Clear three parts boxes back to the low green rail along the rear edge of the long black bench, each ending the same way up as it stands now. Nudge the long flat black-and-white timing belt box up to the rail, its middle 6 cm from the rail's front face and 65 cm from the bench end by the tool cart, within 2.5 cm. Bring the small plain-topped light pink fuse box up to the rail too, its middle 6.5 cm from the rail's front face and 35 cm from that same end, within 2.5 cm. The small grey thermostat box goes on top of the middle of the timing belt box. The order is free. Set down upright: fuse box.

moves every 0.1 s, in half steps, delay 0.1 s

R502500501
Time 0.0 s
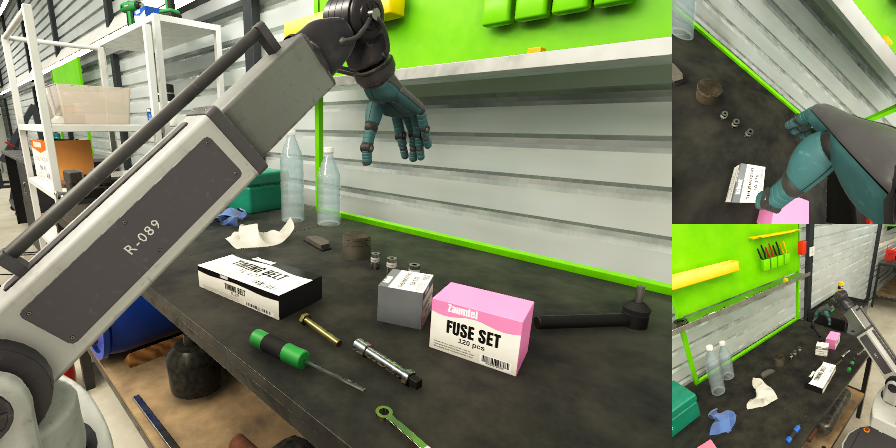C514 R521512431501600501571499570093t515490622i521603619m504605623r487605619l472601598e488479398

hold
R502502501e498500499
Re501500498
Re498498499
R503502499e498498499
Re496498498
Re499496497
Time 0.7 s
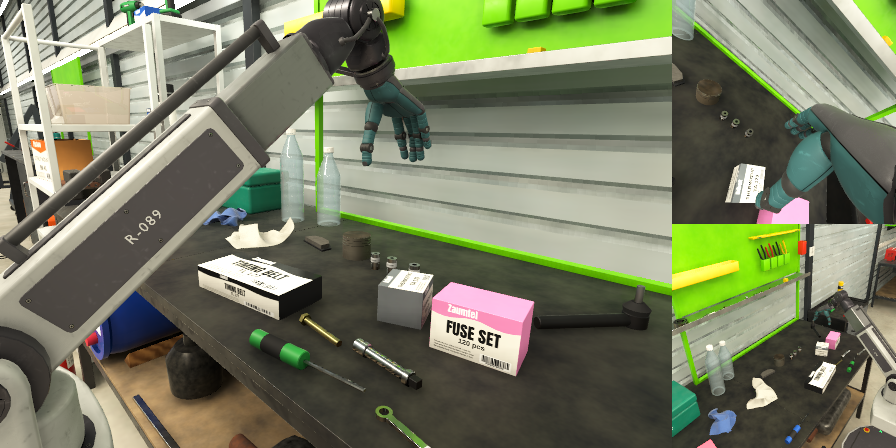C514 R521512431501600501571499570093t515490622i521603619m504605623r487605619l472601598e488479398

Re498496499
Re499496497
Re496496500
Re496494498
Re496494498
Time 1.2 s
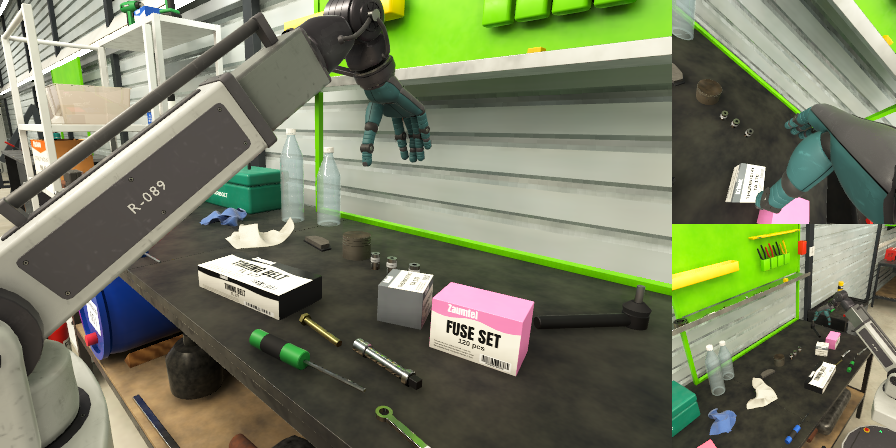C514 R521512431501600501571499570093t515490622i521603619m504605623r487605619l472601598e487477397

Re499496497
R502500501e496494498
Re496494500
Re498496499
Re498496499
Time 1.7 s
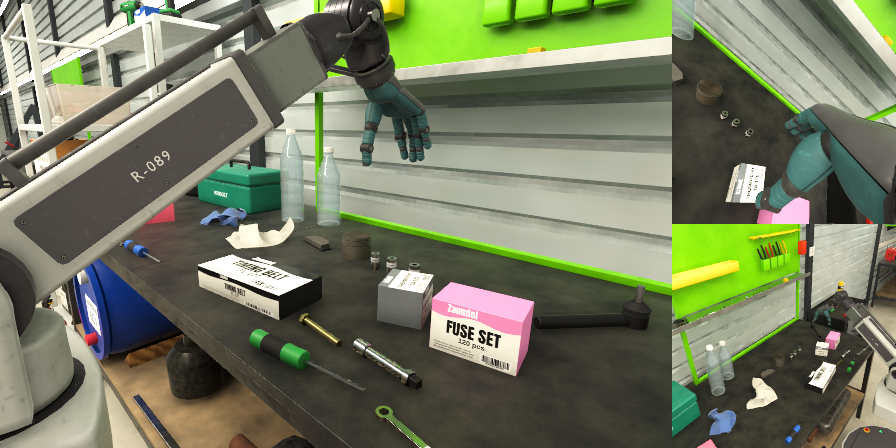C514 R521512431501600501571499570093t515490622i521603619m504605623r487605619l472601598e486476397

R503498499
hold
hold
hold
R502500501
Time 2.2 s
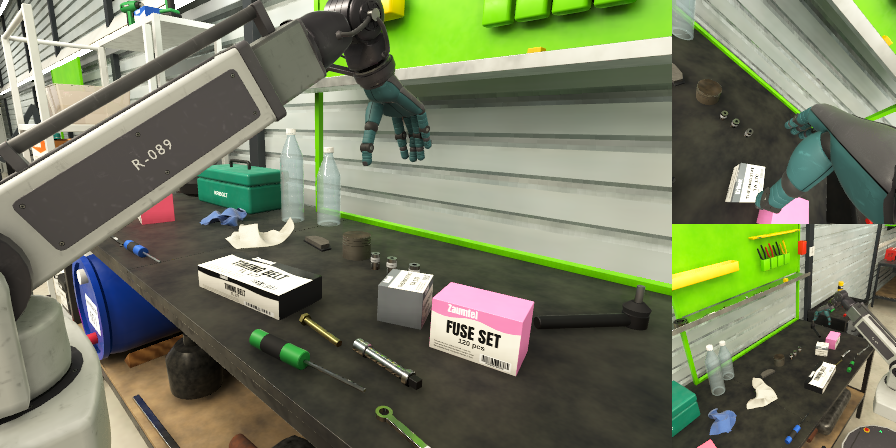C514 R521512431501600501571499570093t515490622i521603619m504605623r487605619l472601598e486476396

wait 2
R491512504496512503500
R478528507495526506500
R467544512493540510500
R459554515489550512500
R452562514490558515500
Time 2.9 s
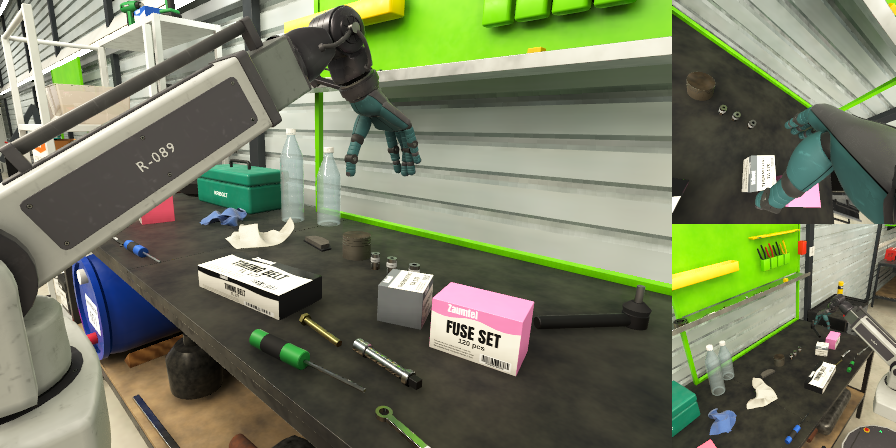C514 R515519433495600497585506552093t515490622i521603619m504605623r487605619l472602598e481479401

R450566515491562518500
R447568515493562519500
R448568514494564520500
R449566512498564521500
R451566513501562521500
